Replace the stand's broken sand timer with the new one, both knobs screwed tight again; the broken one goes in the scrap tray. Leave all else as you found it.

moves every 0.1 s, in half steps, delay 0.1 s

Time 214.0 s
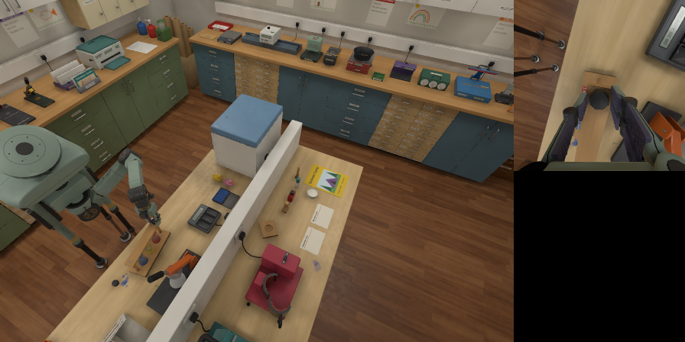C550 R366806417500600500600500490035e324769494

hold
hold
hold
R500500500500508500493
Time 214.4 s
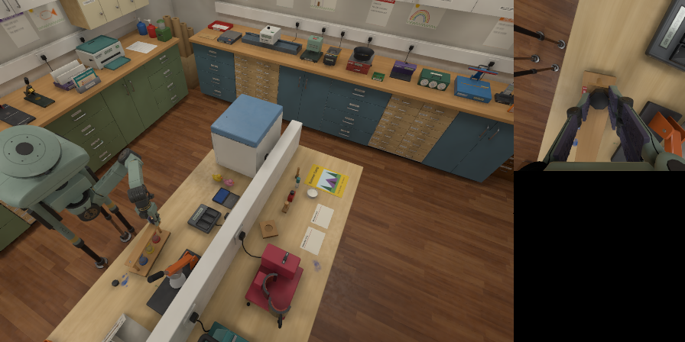C550 R365806417500600500599500490029e324769494

R500500500500544500500
R500500500500582500500e528542499
R500500500500602500500
R500500500500608500500e514520497
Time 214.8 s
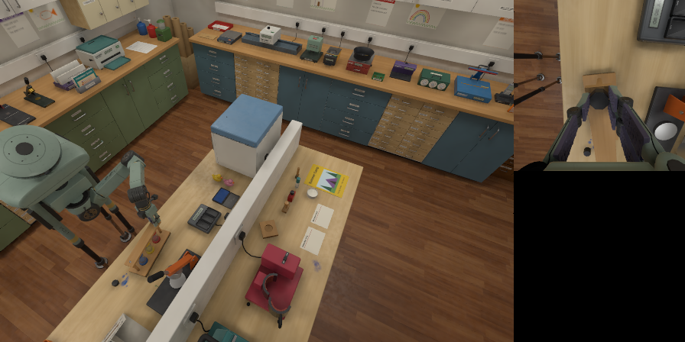C550 R365806417500600500588500452029e326773494

R500500500500606500500e498498499
R500500500500608500500e500500500
R500500500500608500500e498496499
R500500500500606500500e500498500
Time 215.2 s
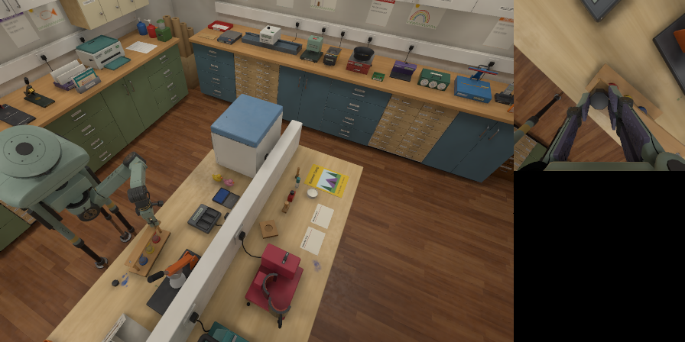C550 R365806418500600500529500404029e328776494

R502500501500608500500e500500500
R503500499500610500500e498496499
R501500498500610500500e501500498
R501500498500608500500e503502499
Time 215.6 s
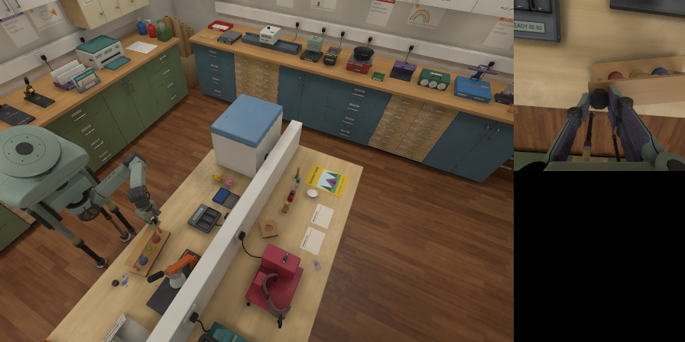C550 R365807418500600500453500412029e328776494

R501500498500608500500e505506498
R501500498500606500500e501498498
R501500498500606500500e501500498
R501502498500608500500e500498500
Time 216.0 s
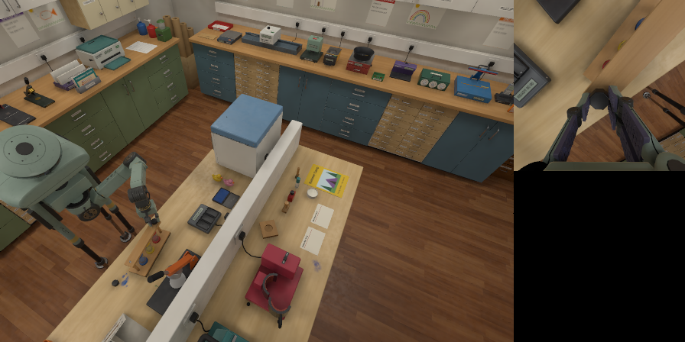C550 R365807418500600500405500470029e328776494

R501502498500610500500e498494499
R501502498500608500500e501500498
R499502497500608500500e498496499
R499502497500608500500e501500498
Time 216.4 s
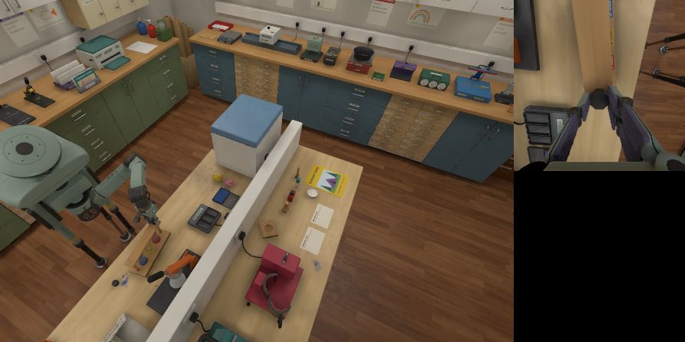C550 R366807418500600500412500547029e328776494

R499502497500606500500e501498498
R499502497500606500500e498496499
R499502497500608500500e503502499
R499502497500606500500e498496499
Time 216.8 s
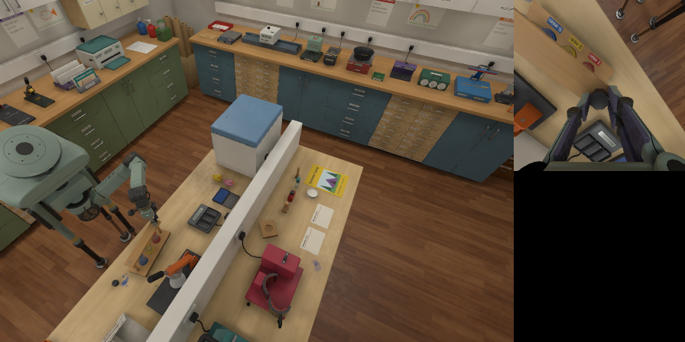C550 R366807418500600500470500595029e328775494

R498502499500608500500e504508499
R498502499500606500500e503502499
R498502499500608500500e507512498
R498502499500602500500
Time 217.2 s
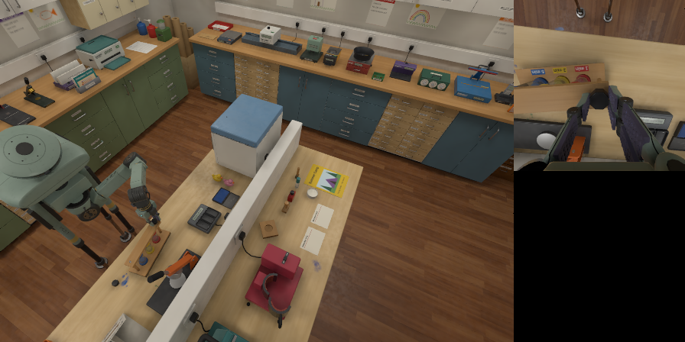C550 R366807418500600500546500589029e328776494

R498502499502564501500
R498502499502524501500
hold
hold
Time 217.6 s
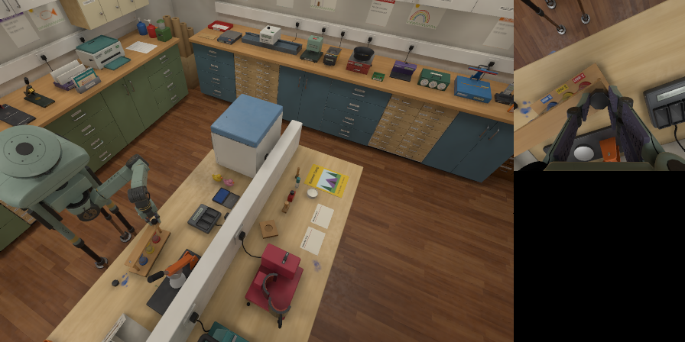C550 R366807418500600500576500565029e331780493

R500500500500500500500
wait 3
R500500500500500500510
R500500500500500500509
hold
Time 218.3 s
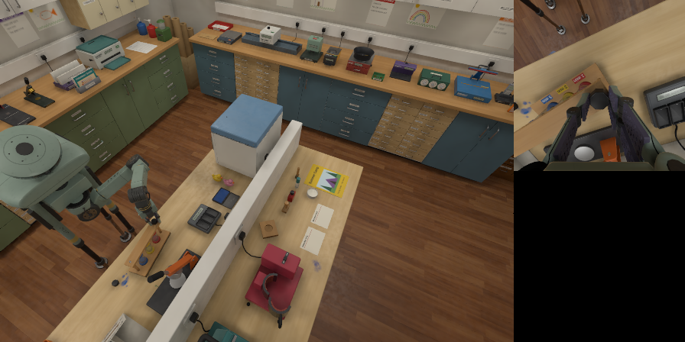C550 R366807418500600500576500564032e331780493

hold
R500500500500482500500
R500500500500442500500
R498500499500410500500
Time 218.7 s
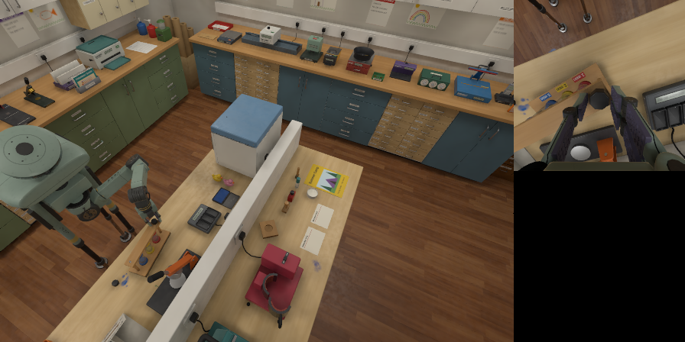C550 R366807417500600500570500571038e331780494

R497500501500394500500e469450504
R499500502500394500500
R500500500500394500500e483474500
R500500500500392500500e492488499
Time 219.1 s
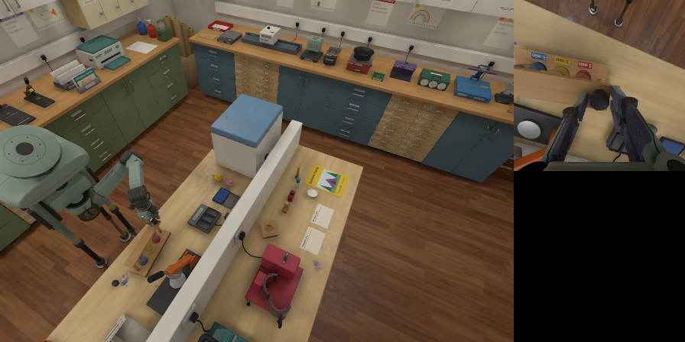C550 R365807418500600501501499600038e325771494

R502500501500394500500e497498501
R500498500500394500500e502502501
R500500500500392500500e502504501
R500500500500390500500e504506501
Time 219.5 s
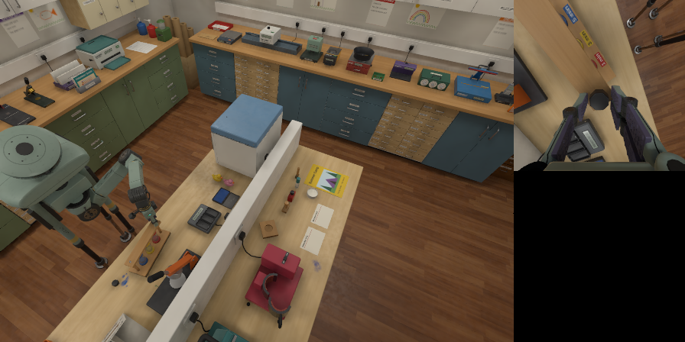C550 R365807418500600500430499572038e324770494

R500500500500392500500e504506501
R500500500501394498500e497498501
R500502500501392498500e500502500
R500500500500392500500e497498501
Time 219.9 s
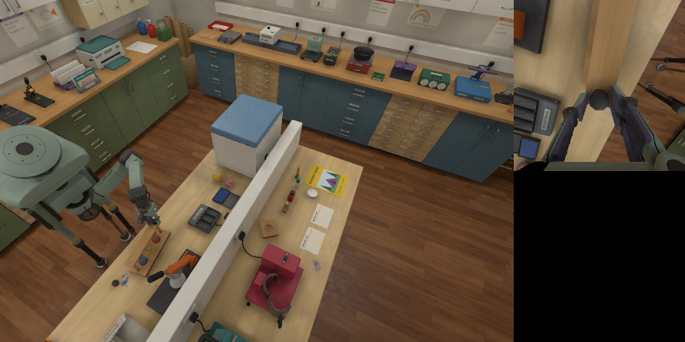C550 R365807418500600501400500501038e325770494

R501500498500392500500e500498500
R500500500500390500500e500500500
R500500500500392500500e497498501
R500500500500394500500e500500500
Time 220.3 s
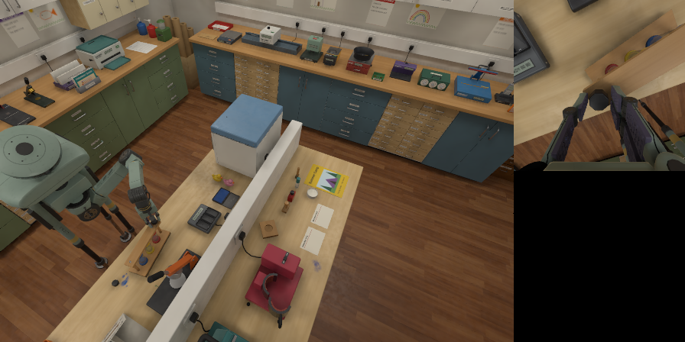C550 R365807418500600500429500430038e325770494

R500500500500392500500e498496499
R500500500500392500500e500500500
R500500500500392500500e504508499
R500500500500394500500e503504499
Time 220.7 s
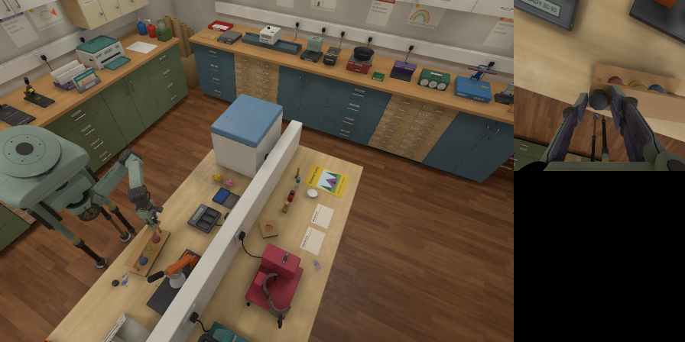C550 R365807417500600500499500400038e324769494

R500500500500394500500e500500500
R500498500500408500500
R500500500500448500500e494490498
R499500502502484501500
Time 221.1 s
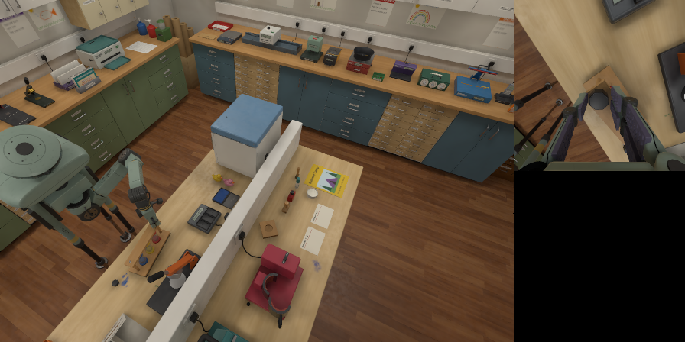C550 R366807417500600500563500422038e324769494

hold
R500500500500500500486
hold
hold
